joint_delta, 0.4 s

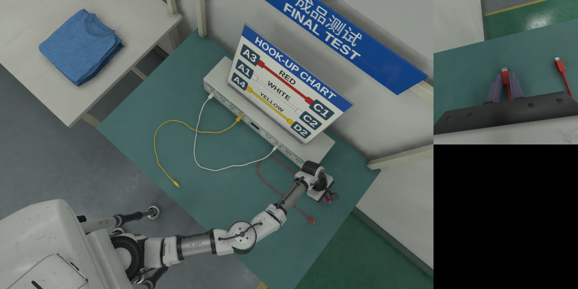R joints 28 92 -110 45 63 -79 -85, 971 -219 16, 21 -63 -75, -94 -33 1, 16. Torso joints 568. Base. Camera 561 0 1141, 11 19 -98, 87 -50 0

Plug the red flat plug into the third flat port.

R514510502532500490512484 B500500500
